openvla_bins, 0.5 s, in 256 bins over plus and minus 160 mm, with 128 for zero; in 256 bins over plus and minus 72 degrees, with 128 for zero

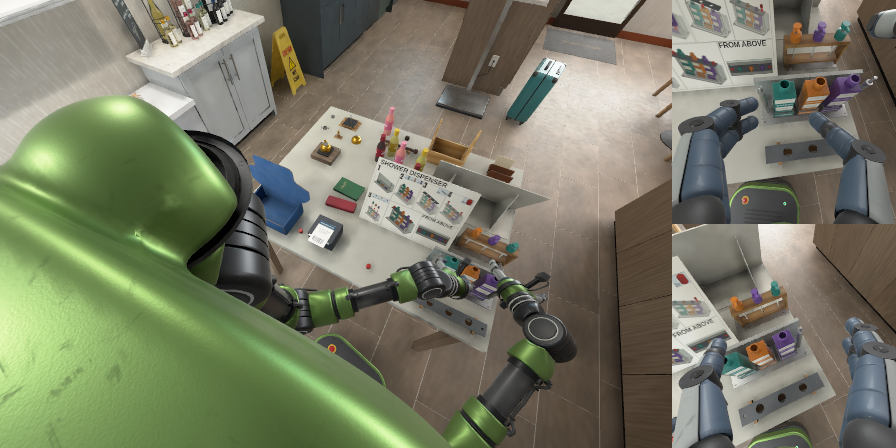R 521 165 717, 57 -10 81, 66 65 -38, 126, tips 0 -75 146, 12 74 147, -12 74 147. L 376 152 794, 44 -12 89, 78 55 -30, 55, tips 0 37 145, 12 -36 147, -12 -36 147. Base. Camera 1008, 0 -51 -86

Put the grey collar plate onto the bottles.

128 127 128 128 128 128 255 128 128 128 128 128 128 128 128 128 128 127 128 128 128 128 111 128 128 128 128 128 128 128 128 128 117 215 120
